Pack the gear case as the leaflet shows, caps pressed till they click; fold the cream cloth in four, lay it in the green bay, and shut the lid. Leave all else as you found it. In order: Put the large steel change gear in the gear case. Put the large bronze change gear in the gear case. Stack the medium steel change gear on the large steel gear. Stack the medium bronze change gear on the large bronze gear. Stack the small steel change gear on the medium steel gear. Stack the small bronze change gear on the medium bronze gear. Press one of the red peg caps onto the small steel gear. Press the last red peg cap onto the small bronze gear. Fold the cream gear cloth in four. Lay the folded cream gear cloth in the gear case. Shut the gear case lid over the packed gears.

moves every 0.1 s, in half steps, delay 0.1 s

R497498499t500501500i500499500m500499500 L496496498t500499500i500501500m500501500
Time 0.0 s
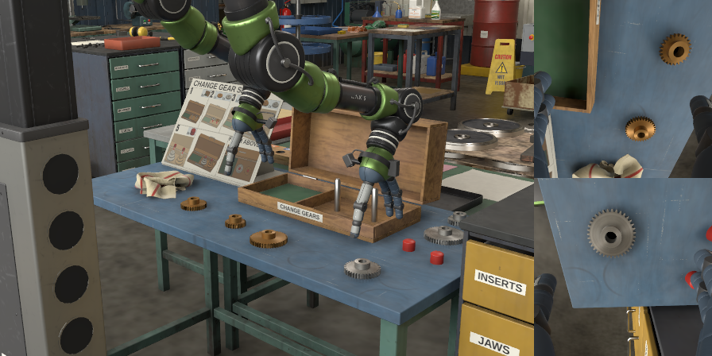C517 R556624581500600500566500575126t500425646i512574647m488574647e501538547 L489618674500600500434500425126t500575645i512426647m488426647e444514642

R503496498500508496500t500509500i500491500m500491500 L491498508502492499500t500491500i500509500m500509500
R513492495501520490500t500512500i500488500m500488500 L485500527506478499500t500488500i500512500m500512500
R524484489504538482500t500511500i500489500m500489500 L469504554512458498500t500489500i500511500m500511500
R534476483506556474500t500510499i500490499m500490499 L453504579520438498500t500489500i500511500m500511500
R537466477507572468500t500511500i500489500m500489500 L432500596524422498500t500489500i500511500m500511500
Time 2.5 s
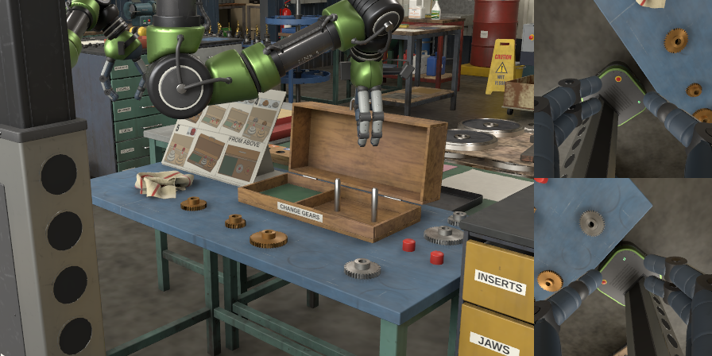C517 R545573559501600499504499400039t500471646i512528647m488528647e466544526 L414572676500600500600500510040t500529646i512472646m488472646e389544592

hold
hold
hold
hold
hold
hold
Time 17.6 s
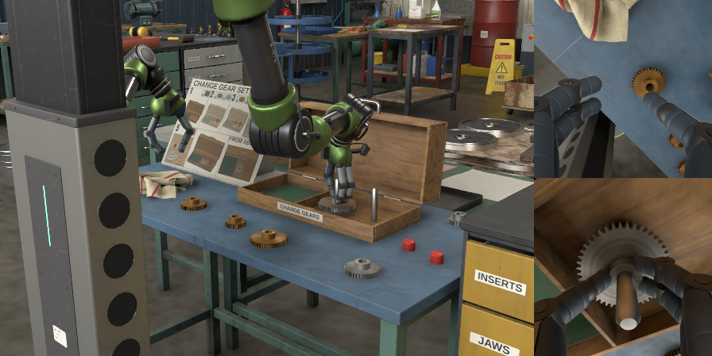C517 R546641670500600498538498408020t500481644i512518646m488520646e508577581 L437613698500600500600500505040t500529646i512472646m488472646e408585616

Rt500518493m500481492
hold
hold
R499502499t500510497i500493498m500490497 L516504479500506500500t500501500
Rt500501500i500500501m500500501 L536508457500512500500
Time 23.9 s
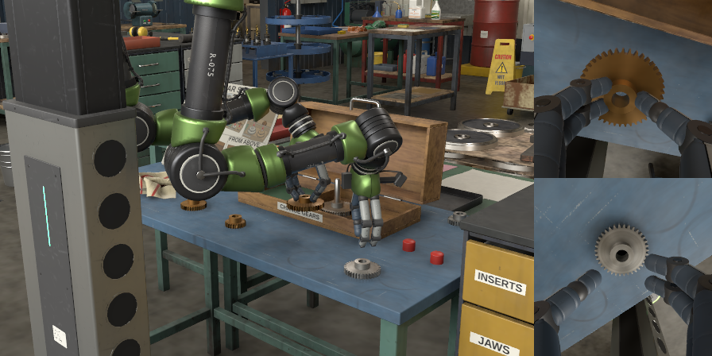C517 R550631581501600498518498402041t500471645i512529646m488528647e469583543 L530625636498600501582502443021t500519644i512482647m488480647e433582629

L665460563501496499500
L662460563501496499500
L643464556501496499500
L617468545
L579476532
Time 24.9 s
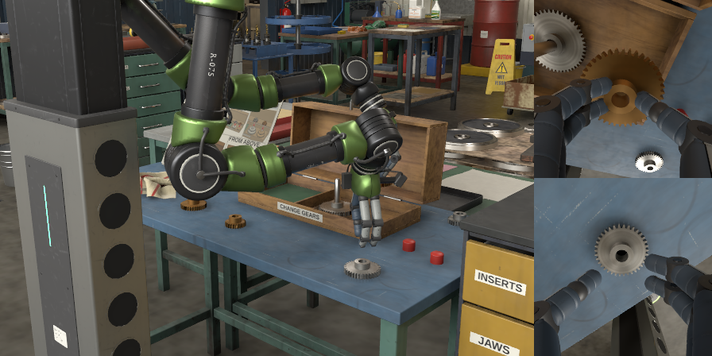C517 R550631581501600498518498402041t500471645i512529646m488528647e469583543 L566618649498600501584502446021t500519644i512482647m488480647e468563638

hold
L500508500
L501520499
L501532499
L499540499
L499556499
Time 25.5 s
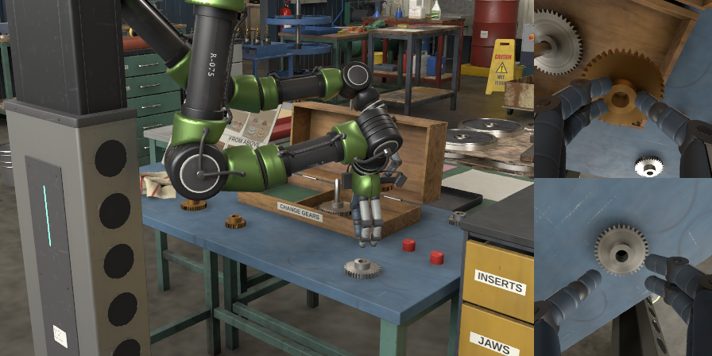C517 R550631581501600498518498402041t500471645i512529646m488528647e469583543 L567622649498600501584502446021t500519644i512481646m488480647e468563639

L497572500
L497584500
L497586500t500481492i500516493m500519492
L497574500
L496556499
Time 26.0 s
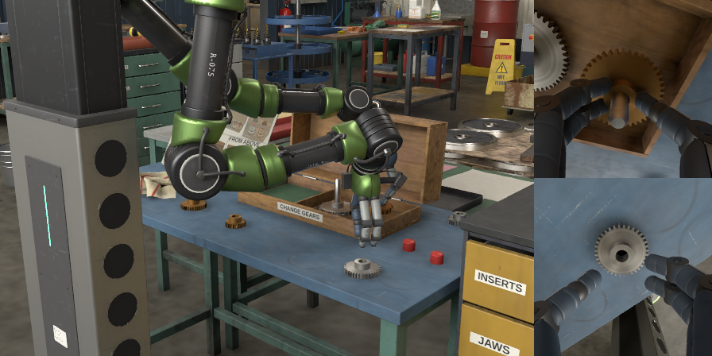C517 R550631581501600498518498402041t500471645i512529646m488528647e469583543 L567638649498600501584502446021t500519644i512482646m488480646e471560639

L497530500
L497512500
hold
hold
hold
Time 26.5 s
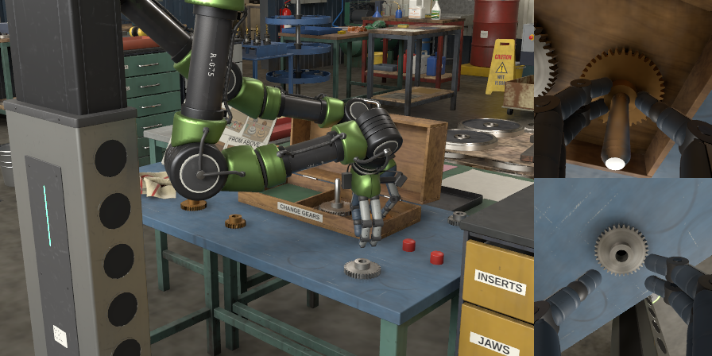C517 R550631581501600498518498402041t500471645i512529646m488528647e469583543 L567643649498600501584502446021t500519645i512482646m488480646e473558640

hold
R500516500 L496502499t500490497i500508497m500510497
R499534499 Lt500501500i500501500m500501500
R497552500 Lt500502500i500499500m500499500
R497560500 L497496500t500502500i500498500m500498500
R497562500 L497476500t500503500i500496500m500496500
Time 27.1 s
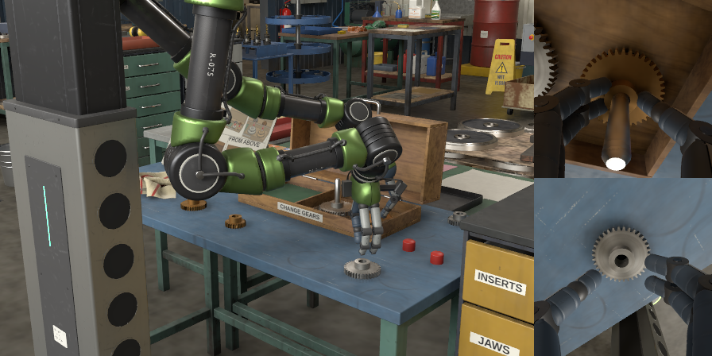C517 R550638581500600498518498402041t500471645i512529646m488528647e469583543 L567643649499600501584502446025t500522645i512480646m488478647e473558640

R497556500 L497448500t500507500i500492500m500493500
R497538500 L497408500t500508500i500492500
R497520500 L492380500t500505500
L472368508500498500500
L442380518i500499500
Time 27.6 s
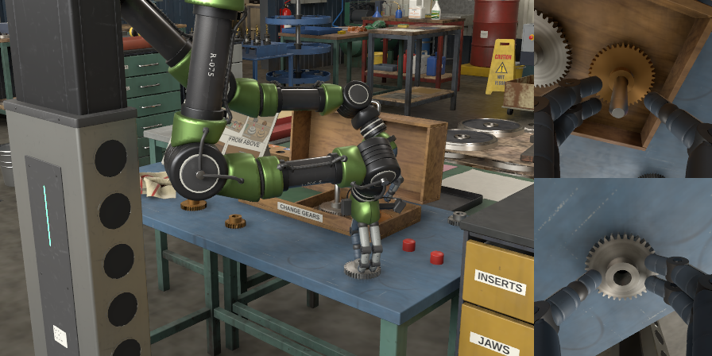C517 R550645581501600498518498402041t500471645i512529646m488528647e469583543 L566627649499600501584501446040t500529645i512472646m488472647e468563639

L401422533499494501500
L366466543499490501500
L342502553500488503500t500500501
L331516556501488501500
Rt500499500 L328522556501488501500
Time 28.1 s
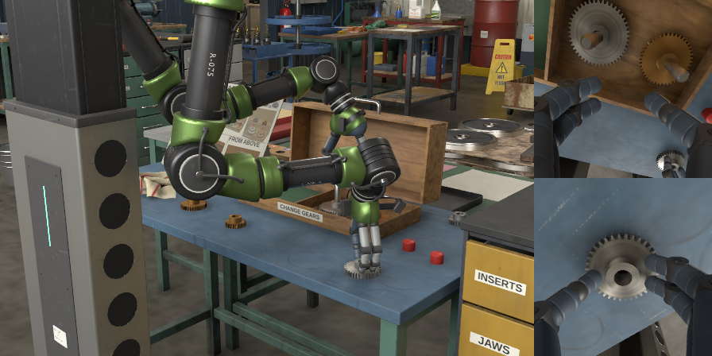C517 R550645581501600499518498402040t500471645i512529646m488528647e469583543 L543618657499600501587501451041t500529646i512471646m488472647e448576638

Rt500499501 L328524556500488500500
Rt500498501 L328524556499488501500
L328524556500488503500
L328524556500488503500
L331524556501488501500
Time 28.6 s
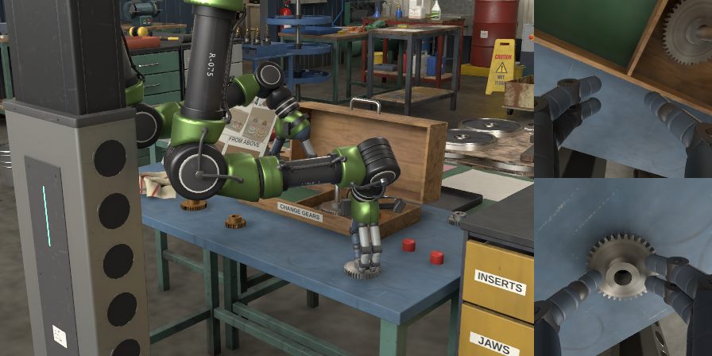C517 R550645581501600499518498402040t500471645i512529646m488528647e469583543 L510623668499600501591501458041t500529646i512471646m488472647e422584632

L331524556501488501500
L331524556501488501500
L330524554500486503500
Rt500497500 L331524556500486503500
L334524553501488501500
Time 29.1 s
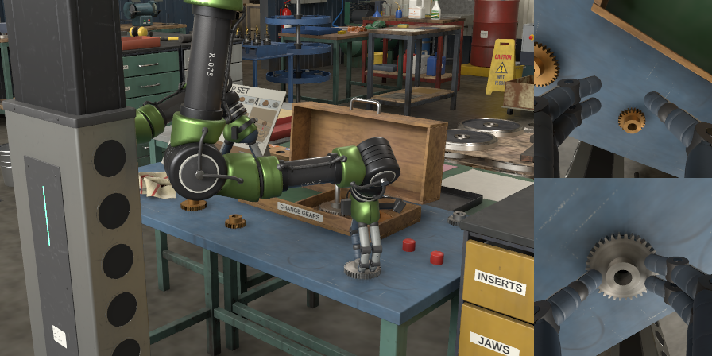C517 R550645581501600498518498402040t500471645i512529646m488528647e469583543 L478627680499600500594501466041t500529646i512471646m488472647e406585621

L342522550501490501500
L368520542501492501500
Rt500498501 L399514534501492501500
L439510520
L467504509
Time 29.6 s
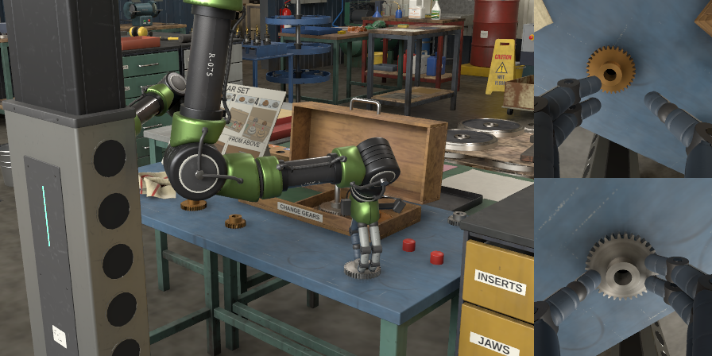C517 R550645581501600498518498402041t500470645i512529646m488528647e469583543 L454631687499600501596501471041t500529646i512471646m488471647e404584613

L487502504
hold
hold
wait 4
L501498501
hold
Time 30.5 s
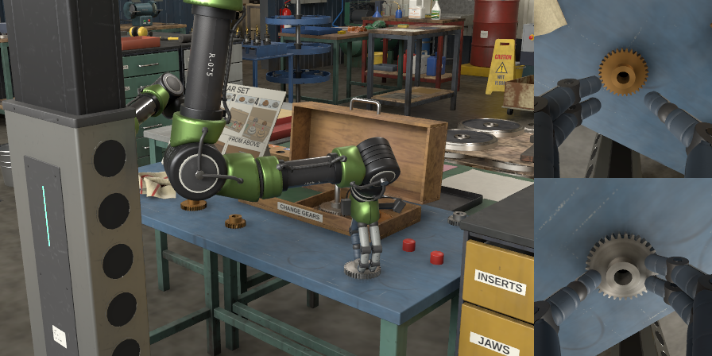C517 R550645581501600498518498402041t500470646i512529646m488528647e469583543 L452631688498600501596502472041t500529646i512471646m488472647e404584613

hold
hold
L499500499
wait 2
Rt500508500i500492500m500492500
Rt500512500i500489500m500488500
Rt500513500i500489500m500488500
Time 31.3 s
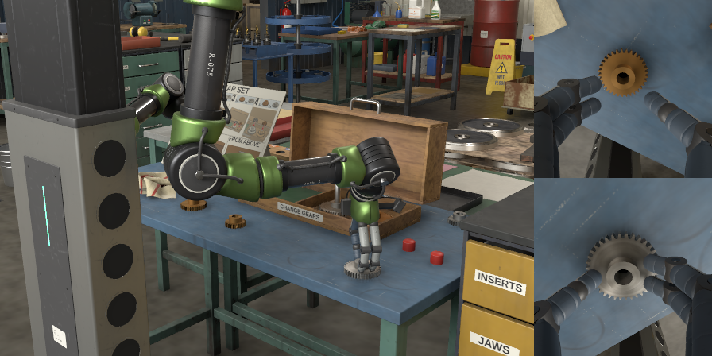C517 R550645581501600499518498402031t500475646i512523646m488523647e469583543 L452631688498600501596502472041t500529646i512471646m488472647e404584613

Rt500506500i500496500m500496500
Rt500505498i500498499m500496498
Rt500512495i500492497m500491496
Rt500518491i500487495m500486494
Rt500517492
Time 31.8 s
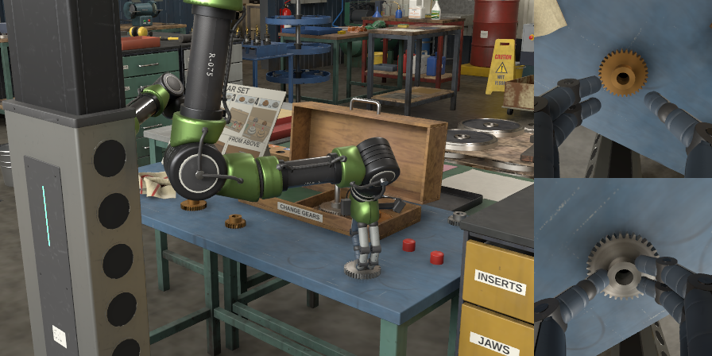C517 R550645581501600498518498402021t500481645i512519646m488519646e469583543 L452631688498600501596502472041t500529646i512471646m488472647e404584613

R500488500t500518493i500486495m500485495
R499468504
R498438518t500517494
R498410541
R496402573500496500500
